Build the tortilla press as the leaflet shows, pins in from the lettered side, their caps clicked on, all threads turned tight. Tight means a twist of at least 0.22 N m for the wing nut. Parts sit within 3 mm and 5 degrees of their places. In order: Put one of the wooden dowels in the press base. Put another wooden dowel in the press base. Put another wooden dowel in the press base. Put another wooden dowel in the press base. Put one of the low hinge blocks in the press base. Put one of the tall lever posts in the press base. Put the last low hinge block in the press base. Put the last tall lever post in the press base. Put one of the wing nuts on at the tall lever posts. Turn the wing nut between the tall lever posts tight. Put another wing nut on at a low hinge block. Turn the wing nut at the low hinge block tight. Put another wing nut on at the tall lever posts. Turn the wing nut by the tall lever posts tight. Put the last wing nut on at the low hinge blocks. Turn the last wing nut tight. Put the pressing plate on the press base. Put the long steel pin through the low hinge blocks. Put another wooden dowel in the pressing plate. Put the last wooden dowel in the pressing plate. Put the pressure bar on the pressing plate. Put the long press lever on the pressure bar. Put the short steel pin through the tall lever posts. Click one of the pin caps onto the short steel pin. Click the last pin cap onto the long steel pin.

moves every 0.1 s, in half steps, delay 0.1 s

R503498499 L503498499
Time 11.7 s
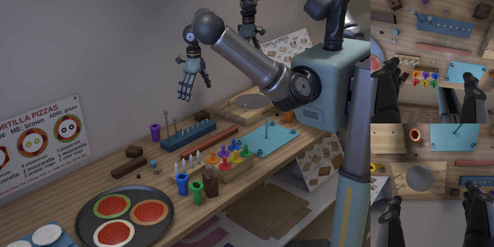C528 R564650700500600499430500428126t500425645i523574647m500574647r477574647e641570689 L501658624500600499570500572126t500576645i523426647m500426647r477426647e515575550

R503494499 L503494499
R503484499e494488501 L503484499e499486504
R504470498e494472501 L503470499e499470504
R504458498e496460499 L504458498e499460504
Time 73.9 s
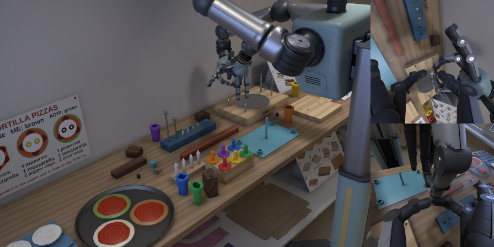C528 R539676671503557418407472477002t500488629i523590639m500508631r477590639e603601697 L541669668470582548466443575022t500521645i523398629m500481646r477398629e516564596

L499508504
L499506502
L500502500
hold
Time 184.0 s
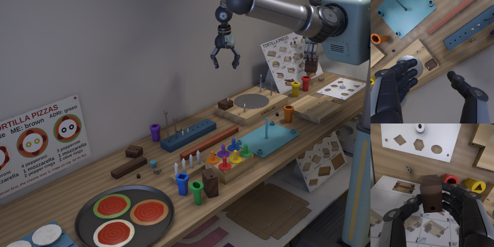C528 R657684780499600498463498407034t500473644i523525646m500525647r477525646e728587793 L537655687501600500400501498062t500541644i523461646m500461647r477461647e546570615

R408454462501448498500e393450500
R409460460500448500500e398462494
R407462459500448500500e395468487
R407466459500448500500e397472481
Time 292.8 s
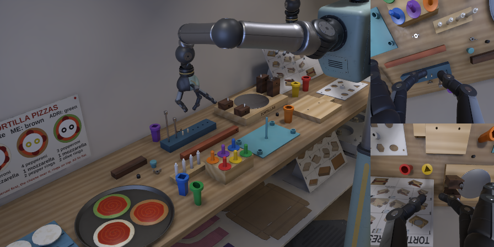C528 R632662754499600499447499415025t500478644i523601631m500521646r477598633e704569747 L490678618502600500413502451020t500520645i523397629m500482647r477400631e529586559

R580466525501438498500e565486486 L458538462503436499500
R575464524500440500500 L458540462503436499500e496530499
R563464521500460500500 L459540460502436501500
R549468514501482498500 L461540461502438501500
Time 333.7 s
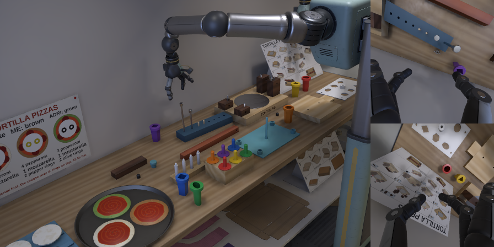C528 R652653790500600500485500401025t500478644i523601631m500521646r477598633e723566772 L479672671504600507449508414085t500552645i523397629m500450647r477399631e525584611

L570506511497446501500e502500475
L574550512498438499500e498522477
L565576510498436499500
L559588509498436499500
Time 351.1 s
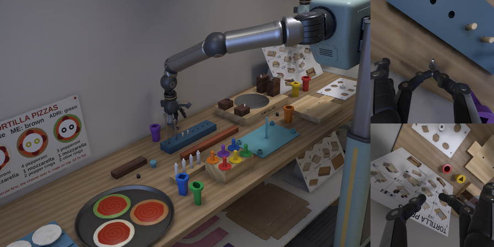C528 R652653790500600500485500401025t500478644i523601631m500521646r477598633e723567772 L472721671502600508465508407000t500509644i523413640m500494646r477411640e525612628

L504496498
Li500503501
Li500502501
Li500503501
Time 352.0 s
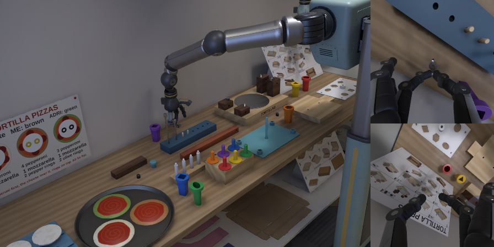C528 R652653790500600500485500401025t500478644i523601631m500521646r477598633e723567772 L474716673502600507465508407000t500509644i523422645m500494646r477413641e524608625

L571456545500520500500e496464492
L582460553500526500500
L583466556500526500500
L583470556498528499500
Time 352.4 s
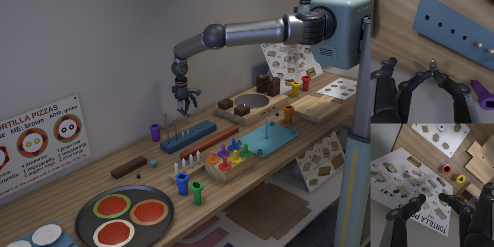C528 R652653790500600500485500401025t500478644i523601631m500521646r477598633e723567772 L490708684503600507449508414000t500509644i523422645m500494646r477413641e523602622

L584470557499528497500
L583470556501528498500e501478530
L584472557500528500500
L584472557500528500500
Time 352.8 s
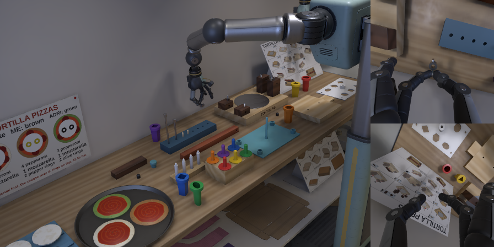C528 R652652790500600500485500401025t500478644i523601631m500521646r477598633e723566772 L508702696505600506432507427000t500509644i523422645m500494646r477413641e524597628

L584472557501526498500
L584474554499526497500
L584474557500528500500
L583474556500528500500e516482559
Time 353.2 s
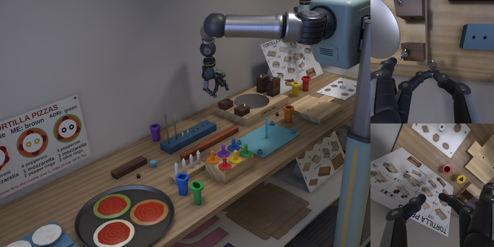C528 R652653790500600500485500401025t500478644i523601631m500521646r477598633e723566772 L526696709506600505419508443000t500509644i523422645m500494646r477413641e526595637

L583474556500528500500e522480568
L583474556500528500500
L584474557501528498500
L584478554501528498500
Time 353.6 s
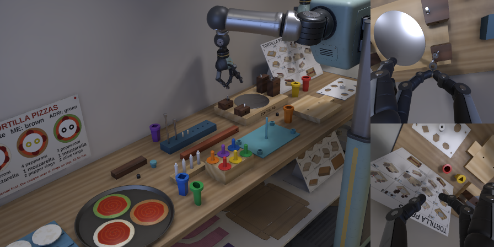C528 R652653791500600500485500401025t500478644i523601631m500521646r477598633e723567772 L544691722507600503408508461000t500509644i523422645m500494646r477413641e530591651

L584476554500528500500
L583476556500526500500
L584476557500526500500e546486572
L584478554500528500500e553480572
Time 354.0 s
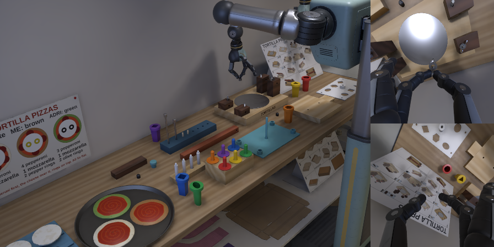C528 R652653791500600500485500401025t500478644i523601631m500521646r477598633e723567772 L562686734508600502402508480000t500509644i523422645m500494646r477413641e539589665

L584478554500528500500
L583480556500528500500
L581482555501526498500
L581488552501518498500
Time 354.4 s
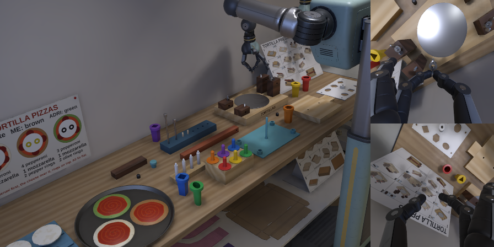C528 R653653791500600500485500401025t500478644i523601631m500521646r477598633e723567772 L581682747508600500400508501000t500509644i523422645m500494646r477413641e552586680

L574498548502510501500
L552510533
L524516514
L506514502
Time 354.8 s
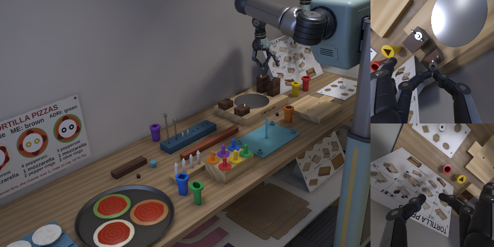C528 R653653791500600500485500401025t500478644i523601631m500521646r477598633e723567772 L592684755508600499400508506000t500509644i523422645m500494646r477413641e562588689

L499508497
L499504494
hold
hold
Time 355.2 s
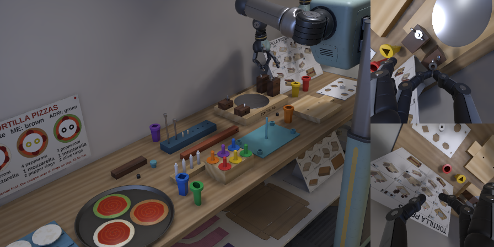C528 R652653790500600500485500401025t500478644i523601631m500521646r477598633e723567772 L592686755508600500400508506000t500509644i523422645m500494646r477413641e562589689

hold
hold
hold
hold
hold
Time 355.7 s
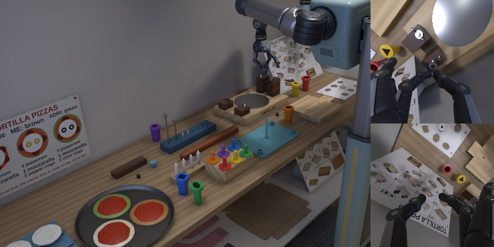C528 R653653791500600500485500401025t500478644i523601631m500521646r477598633e723567772 L592686755508600500400508506000t500509644i523422645m500494646r477413641e562589689

L499498494
hold
hold
hold
L494504494
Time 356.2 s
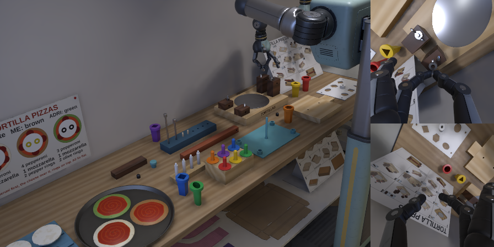C528 R652653791500600500485500401025t500478644i523601631m500521646r477598633e723567772 L592686755508600500400508506000t500509644i523422645m500494646r477413641e561589689

L490508491498500499500
L489510488
L488510489
L491508492
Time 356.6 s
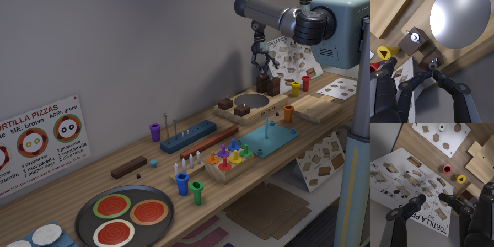C528 R652653791500600500485500401025t500478644i523601631m500521646r477598633e723567772 L590688753508600499401508506000t500509644i523422645m500494646r477413641e560590688

L494504494
L497502493
hold
hold
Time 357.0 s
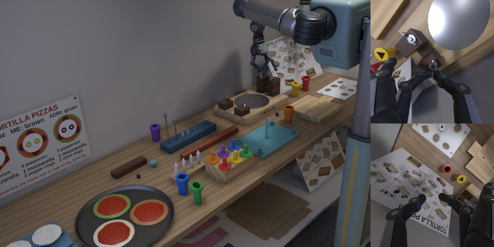C528 R652653791500600500485500401025t500478644i523601631m500521646r477598633e723567772 L589689753508600499401508506000t500509644i523422645m500494646r477413641e559591687

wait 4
L501500498
L502500501
L502502501
L500502500
L499504497
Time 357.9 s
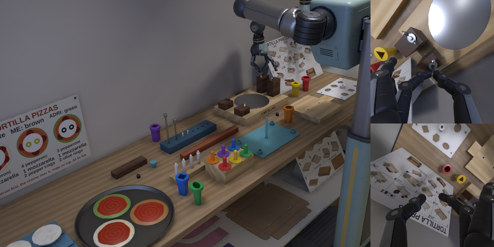C528 R653653791500600500485500401025t500478644i523601631m500521646r477598633e723567772 L589690753508600499401508506000t500509644i523422645m500494646r477413641e560591688

L499504497
L501504496
L501504496
hold
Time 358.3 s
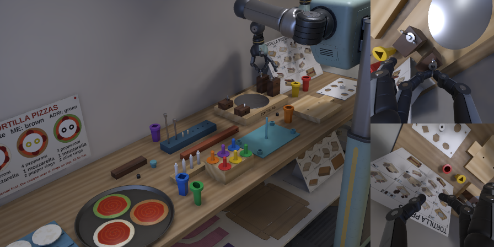C528 R652653791500600500485500401025t500478644i523601631m500521646r477598633e723567772 L589691753508600499401508506000t500509644i523422645m500494646r477413641e560592688

L499500497
hold
hold
L501502496
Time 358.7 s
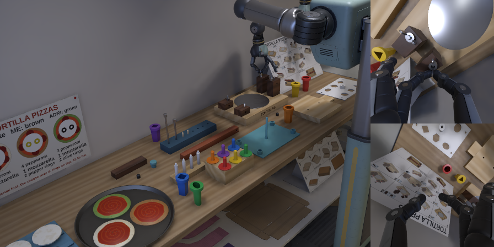C528 R652653791500600500485500401025t500478644i523601631m500521646r477598633e723567772 L589691754508600499401508506000t500509644i523422645m500494646r477413641e560592688

L501504496
L501506496
L499506497
hold
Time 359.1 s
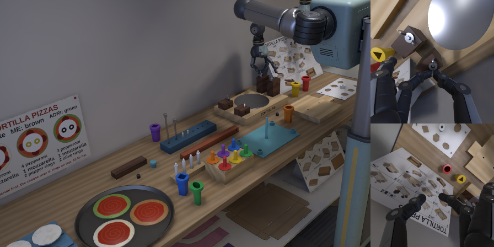C528 R652653791500600500485500401025t500478644i523601631m500521646r477598633e723567772 L589693753508600499401508506000t500509644i523422645m500494646r477413641e560593688

hold
Lt500490495m500515492
Lt500497499m500505498
Lt500501500m500499500r500499500
hold
Lt500501500
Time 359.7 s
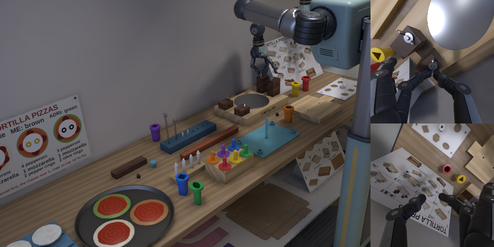C528 R652653791500600500485500401025t500478644i523601631m500521646r477598633e723567772 L589693753508600499401508506001t500510644i523422645m500492646r477413641e560593688

Lt500501500m500500499
Lt500503500m500498500r500501501
Lt500508500i500492496m500492500r500495497
Lt500511500i500486492m500488500r500491493
Lt500513500i500486492m500487500r500490492
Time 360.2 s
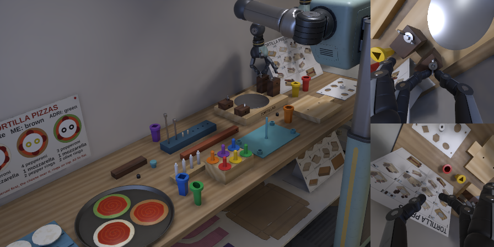C528 R652653791500600500485500401025t500478644i523601631m500521646r477598633e723567772 L589693754508600499401508506014t500517645i523415642m500486646r477408638e560593688

Li500487491m500489500
Li500489492m500494501r500494495
Li500491494r500495496
Li500494496
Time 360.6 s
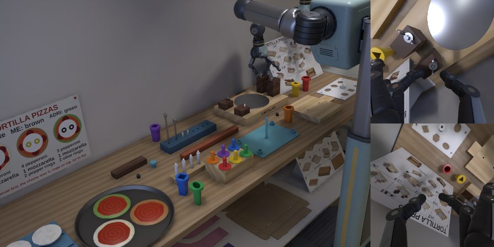C528 R652653791500600500485500401025t500478644i523601631m500521646r477598633e723567772 L589693753508600499401508506033t500526645i523399630m500475647r477405636e560593688

L502498494m500499500r500495496
L508498481499500504500i500499499
L515498471500502507500e497492498
L518498488502502508500r500496497e512492508
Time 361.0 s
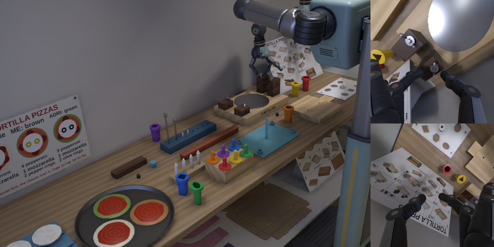C528 R652653791500600500485500401025t500478644i523601631m500521646r477598633e723567772 L591693750505600499400505507034t500526645i523398629m500475647r477402633e560592688

L520498513503500507500r500496496e530498520
L527500518r500496496e535504524
L535500509501500503500
L536500493t500499500
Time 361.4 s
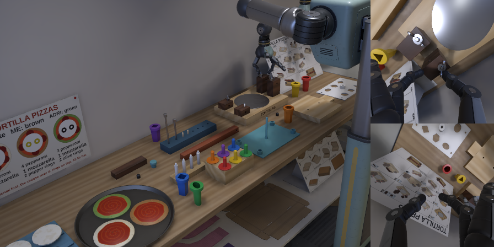C528 R652653791500600500485500401025t500478644i523601631m500521646r477598633e723566772 L596693753501600500400501506037t500529645i523397629m500475647r477398629e565592691

L533498476
L521498466t500496500
L506500458
L489500456
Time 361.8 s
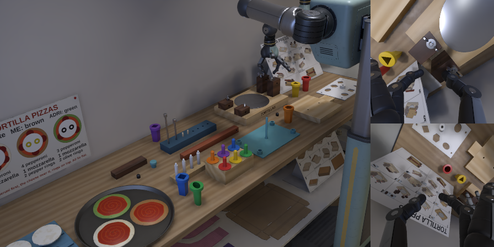C528 R653653791500600500485500401025t500478644i523601631m500521646r477598633e723566772 L600693749501600500400501507035t500527645i523397629m500475647r477397629e563592690

L473498465
L463500480
L461500498t500502500
L466500515t500504500
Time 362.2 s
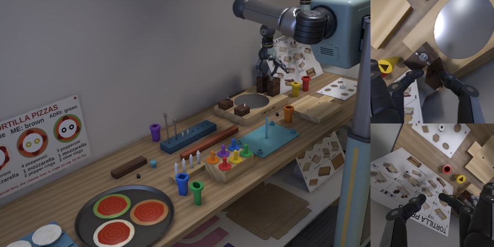C528 R652653790500600500485500401025t500478644i523601631m500521646r477598633e723566772 L594693745501600500400501507030t500523644i523397629m500475647r477397629e558592687

L475500526t500505501
L492500533
L508500534t500505501
L523498527
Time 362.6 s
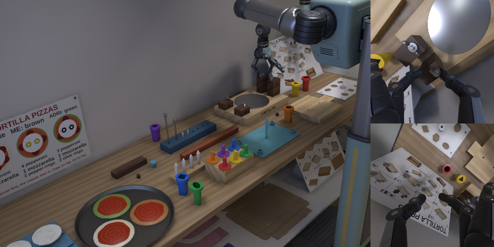C528 R652653790500600500485500401025t500478644i523601631m500521646r477598633e723566772 L592693751501600500400501506036t500528645i523397629m500475647r477397629e562592689

L533498515
L537498499
L534498482t500497500
L524498468t500496499
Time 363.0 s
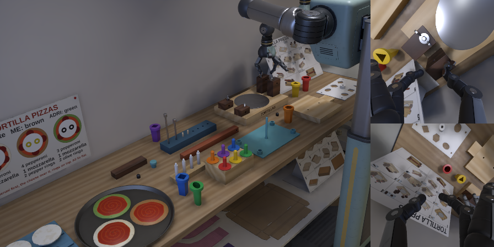C528 R653653791500600500485500401025t500478644i523601631m500521646r477598633e723566772 L599693753501600500400501506040t500532646i523397629m500475647r477397629e565593692

L512500457t500494499e482498488
L494502452498498499500t500494499e475496483
L478498461
L467498478
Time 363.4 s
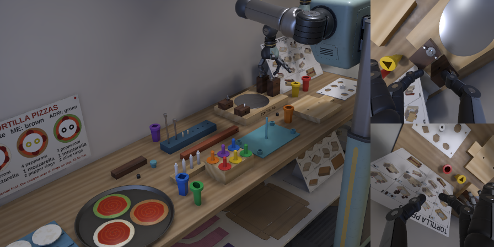C528 R653652791500600500485500401025t500478644i523601631m500521646r477598633e723566772 L599693746502600500400502507032t500524644i523397629m500475647r477397629e560592688

L461502493
L462502510t500503501
L472500524t500504501
L486500532t500505501
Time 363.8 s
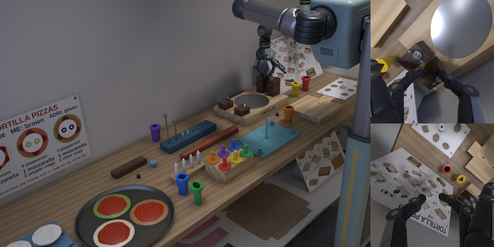C528 R652653790500600500485500401025t500478644i523601631m500521646r477598633e722566772 L592693747502600500400502506031t500523644i523397629m500475647r477397629e559592687

L503500536t500506501
L519500530
L531498521
L537498506
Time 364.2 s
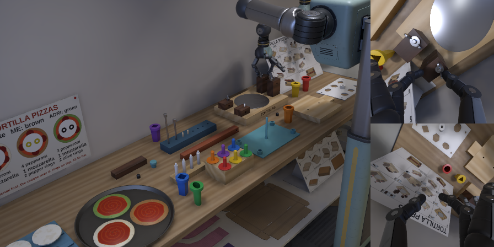C528 R652653791500600500485500401025t500478644i523601631m500521646r477598633e723566772 L595694753502600500400502506038t500530645i523397629m500475647r477397629e564593691

L536498490
L523498487t500496500
hold
Lt500494499
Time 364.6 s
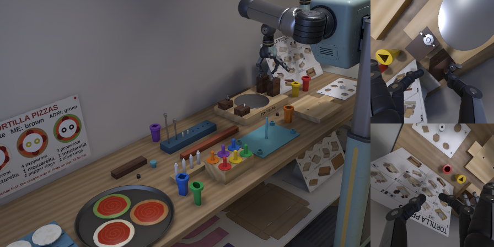C528 R653653791500600500485500401025t500478644i523601631m500521646r477598633e723566772 L599693753501600500400501506039t500531646i523397629m500475647r477397629e565593692

Lt500494499
Lt500494499
Lt500494499
L506498487t500494499
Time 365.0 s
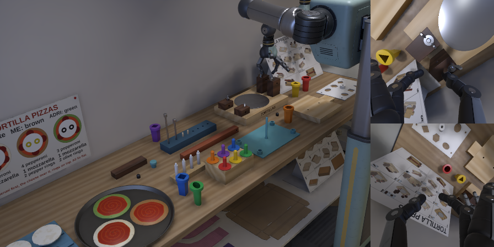C528 R652653791500600500485500401025t500478644i523601631m500521646r477598633e723566772 L599694753502600500400502506036t500528645i523397629m500475647r477397629e565593692

L509498472
L504498462t500495498
L492500458
L477500465
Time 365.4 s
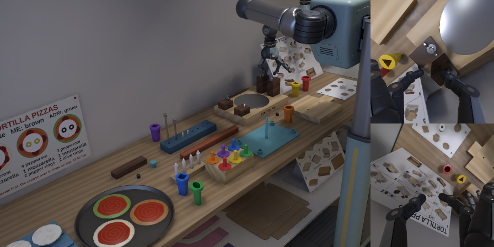C528 R653653791500600500485500401025t500478644i523601631m500521646r477598633e723566772 L600693747502600500400502506030t500522644i523397629m500475647r477397629e561593689

L466500479t500501500e481494485
L462500496t500503501
L463500511t500505502
L474500524t500507502
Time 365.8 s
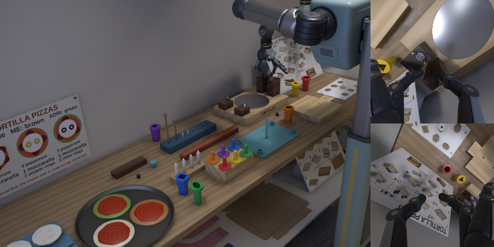C528 R653653790500600500485500401025t500478644i523601631m500521646r477598633e723567772 L593693746502600500400502506028t500520643i523397629m500475647r477397629e558592686

L488500533t500508502
L505500535t500508502
L522500532t500506502
L533500520
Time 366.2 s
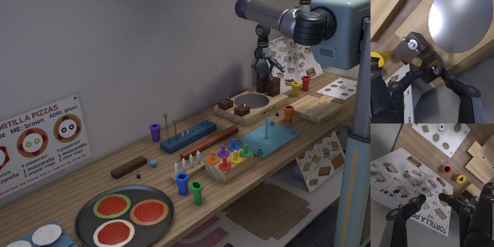C528 R652653791500600500485500401025t500478644i523601631m500521646r477598633e723567772 L593694752502600499400502506037t500529645i523397629m500475647r477397629e563593690

L539498502
L536498483t500498500
L527498470t500496499
L512500460t500494499
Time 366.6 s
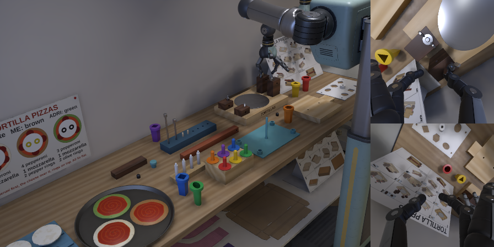C528 R653653791500600500485500401025t500478644i523601631m500521646r477598633e723567772 L600694752502600501400502507040t500532646i523397629m500475647r477397629e565593691

L496500452t500494499
L479500459t500496499
L467500473
L461500490
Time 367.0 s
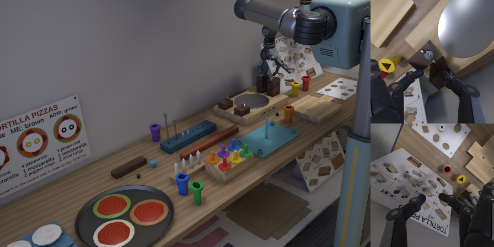C528 R653652790500600500485500401025t500478644i523601631m500521646r477598633e723567772 L597694745502600500400502507031t500524644i523397629m500475647r477397629e559593687

L461500508t500503500
L470500523
L483500532t500505501
L501498534t500505501e533496522
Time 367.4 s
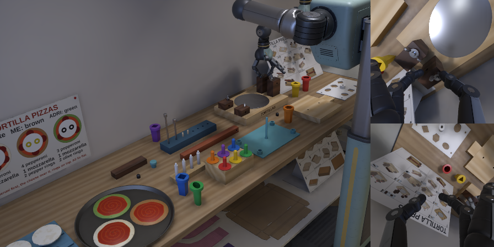C528 R652653790500600500485500401025t500478644i523601631m500521646r477598633e723567772 L591694749502600500400502506034t500526644i523397629m500475647r477397629e559593688

L518498531e538500526
L520498523
L513498509
L501498496
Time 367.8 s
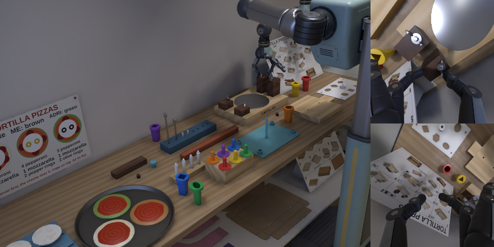C528 R653653791500600500485500401025t500478644i523601631m500521646r477598633e723567772 L594694753502600500400502506038t500530645i523397629m500475647r477397629e564593691

L489496488t500497500
L481496482
L479496481t500497500
L483498482
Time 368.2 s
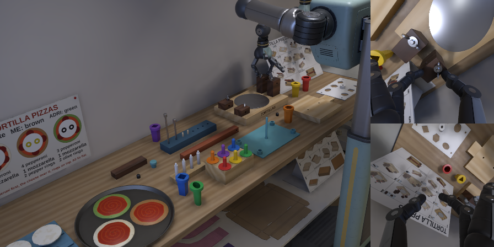C528 R652653790500600500485500401025t500478644i523601631m500521646r477598633e723567772 L590694751502600500400502506035t500527645i523397629m500475647r477397629e561593689

L487498487
L493498493
hold
hold
